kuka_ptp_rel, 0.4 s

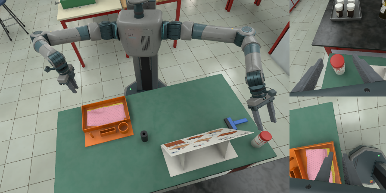R joints 106 69 -91 118 -79 99 -41, 493 -394 207, 1 0 -100, -100 0 -1, 26. L joints 114 77 -113 88 -119 60 -127, 681 724 213, 59 39 -71, 55 -84 0, 83. Torso joints 639. Base. Camera 1145 173 1096, -57 -10 -82, -9 99 -6

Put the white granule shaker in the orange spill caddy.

R: PTP_REL {A1 -0.03, A2 0.01, A3 -0.02, A4 -0.04, A5 -0.02, A6 -0.03, A7 -0.05}
L: PTP_REL {A1 -8.46, A2 -1.74, A3 -1.46, A4 -3.96, A5 -3.43, A6 -8.77, A7 5.18}
